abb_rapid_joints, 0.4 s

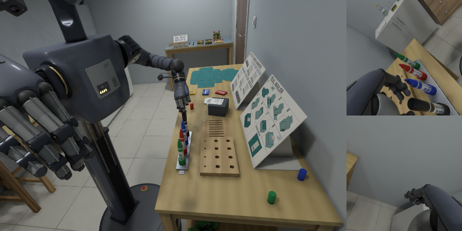R joints 102 84 -58 119 -89 98 -146, 410 -380 519, 0 0 -100, 100 0 0, 96, tips 15 -12 123, 21 106 124, 4 106 125, -13 107 122, -28 104 102. L joints -48 59 29 140 82 -58 -54, 294 275 186, 20 3 -98, -28 96 -3, 27, tips 15 -26 124, 24 -68 125, 6 -68 125, -10 -40 63, -22 -39 56. Torso joints 778. Base. Camera 653 -475 657, -42 74 -52, 90 42 -13
T_ROB_R: MoveAbsJ [102.3,83.7,-57.9,118.6,-88.7,97.9,-145.8], vmax, fine, tool0;
T_ROB_R: g_MoveTo 96.0;
T_ROB_R: Set_thumb [15.0,-12.0,123.1];
T_ROB_R: Set_index [21.1,105.6,124.2];
T_ROB_R: Set_middle [4.0,106.3,125.3];
T_ROB_R: Set_ring [-12.5,106.7,121.6];
T_ROB_R: Set_little [-28.2,104.4,102.2];
T_ROB_L: MoveAbsJ [-47.8,58.9,29.2,140.1,81.8,-57.6,-54.1], vmax, fine, tool0;
T_ROB_L: g_MoveTo 27.1;
T_ROB_L: Set_thumb [15.2,-25.9,124.2];
T_ROB_L: Set_index [24.0,-67.8,125.4];
T_ROB_L: Set_middle [5.8,-68.1,125.3];
T_ROB_L: Set_ring [-9.7,-40.1,63.1];
T_ROB_L: Set_little [-21.6,-39.2,56.3];
Set_torso [778.2];
Set_base [0.0,0.0,0.0];

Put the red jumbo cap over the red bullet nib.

T_ROB_L: MoveAbsJ [-43.2,63.5,34.7,133.9,91.9,-62.0,-56.5], vmax, fine, tool0;
T_ROB_L: Set_thumb [15.3,-26.5,124.2];
T_ROB_L: Set_index [24.3,-67.5,125.3];
T_ROB_L: Set_middle [5.8,-68.2,125.2];
T_ROB_L: Set_ring [-9.7,-40.4,66.1];
T_ROB_L: Set_little [-20.8,-38.6,59.3];
